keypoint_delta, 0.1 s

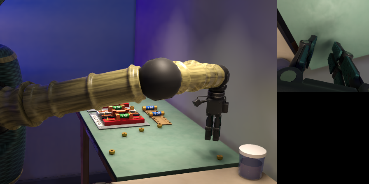R 307 534 1401, 0 100 0, 30 0 95, 38. Base. Camera 621, 1 26 97, 100 -3 0

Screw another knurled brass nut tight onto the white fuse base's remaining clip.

R522525471503499497494500500 B500500500
